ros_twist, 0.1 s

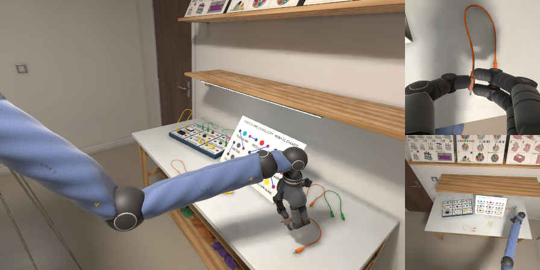R 892 -591 83, 10 -6 -99, -28 -96 3, 2, tips 0 -14 158, 15 10 160, -15 11 159. Base. Camera 298 -872 691, 53 73 -42, 81 -58 1

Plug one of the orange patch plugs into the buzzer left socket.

twist: {linear: {x: -0.062, y: 0.002, z: 0.285}, angular: {x: -0.21, y: -0.57, z: -0.04}}
gripper: {position: 0.000}
thumb: {thumb_x: 0.000, thumb_y: 0.000, thumb_z: 0.000}
index: {index_x: 0.000, index_y: 0.000, index_z: 0.000}
middle: {middle_x: 0.000, middle_y: 0.000, middle_z: 0.000}
cmd_vel: {linear: {x: 0.000, y: 0.000}, angular: {z: 0.00}}
